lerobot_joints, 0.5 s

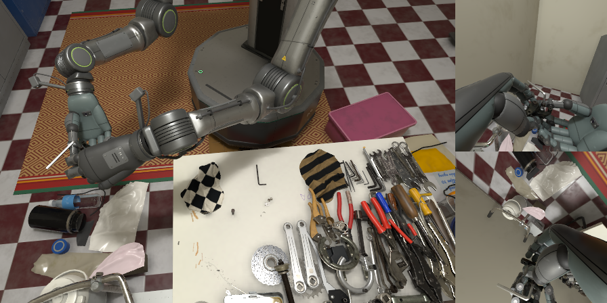R joints 29 -6 80 35 -63 135, 773 17 244, 63 77 9, 6 6 -100, 16, tips 18 39 148, 25 72 149, 5 73 149, -15 73 145, -32 75 130. L joints 30 4 84 42 -57 11, 760 57 265, 12 -70 -71, -97 8 -25, 26, tips 17 -33 148, 29 -78 149, 8 -75 149, -12 -51 66, -26 -50 60. Torso joints 392. Camera 807 519 830, -40 -34 -85, -64 77 -1
{"right_j1.pos": 29.0, "right_j2.pos": -6.0, "right_j3.pos": 79.7, "right_j4.pos": 34.8, "right_j5.pos": -62.8, "right_j6.pos": 135.2, "right_grip.pos": 14, "right_thumb_x.pos": 18.4, "right_thumb_y.pos": 39.1, "right_thumb_z.pos": 148.0, "right_index_x.pos": 25.3, "right_index_y.pos": 72.5, "right_index_z.pos": 149.0, "right_middle_x.pos": 4.9, "right_middle_y.pos": 72.6, "right_middle_z.pos": 149.0, "right_ring_x.pos": -15.4, "right_ring_y.pos": 73.2, "right_ring_z.pos": 144.7, "right_little_x.pos": -32.4, "right_little_y.pos": 75.4, "right_little_z.pos": 129.9, "left_j1.pos": 30.1, "left_j2.pos": 4.4, "left_j3.pos": 84.5, "left_j4.pos": 42.5, "left_j5.pos": -57.4, "left_j6.pos": 10.5, "left_grip.pos": 22, "left_thumb_x.pos": 17.0, "left_thumb_y.pos": -33.0, "left_thumb_z.pos": 147.8, "left_index_x.pos": 28.6, "left_index_y.pos": -77.7, "left_index_z.pos": 149.3, "left_middle_x.pos": 7.6, "left_middle_y.pos": -75.2, "left_middle_z.pos": 148.5, "left_ring_x.pos": -12.0, "left_ring_y.pos": -51.1, "left_ring_z.pos": 66.1, "left_little_x.pos": -26.1, "left_little_y.pos": -49.8, "left_little_z.pos": 60.0, "t1.pos": 391.9}

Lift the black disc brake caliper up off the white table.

{"right_j1.pos": 31.2, "right_j2.pos": -3.2, "right_j3.pos": 75.3, "right_j4.pos": 42.9, "right_j5.pos": -64.5, "right_j6.pos": 129.1, "right_grip.pos": 13, "right_thumb_x.pos": 18.3, "right_thumb_y.pos": 39.5, "right_thumb_z.pos": 147.9, "right_index_x.pos": 25.4, "right_index_y.pos": 72.4, "right_index_z.pos": 149.0, "right_middle_x.pos": 5.6, "right_middle_y.pos": 73.2, "right_middle_z.pos": 148.8, "right_ring_x.pos": -14.4, "right_ring_y.pos": 73.2, "right_ring_z.pos": 144.6, "right_little_x.pos": -32.3, "right_little_y.pos": 75.5, "right_little_z.pos": 129.9, "left_j1.pos": 30.2, "left_j2.pos": 4.4, "left_j3.pos": 84.5, "left_j4.pos": 42.5, "left_j5.pos": -57.4, "left_j6.pos": 10.6, "left_grip.pos": 9, "left_thumb_x.pos": 22.0, "left_thumb_y.pos": -63.0, "left_thumb_z.pos": 137.8, "left_index_x.pos": 25.6, "left_index_y.pos": -61.5, "left_index_z.pos": 144.3, "left_middle_x.pos": 6.7, "left_middle_y.pos": -61.4, "left_middle_z.pos": 142.5, "left_ring_x.pos": -12.2, "left_ring_y.pos": -51.4, "left_ring_z.pos": 65.7, "left_little_x.pos": -25.7, "left_little_y.pos": -49.8, "left_little_z.pos": 60.0, "t1.pos": 392.0}
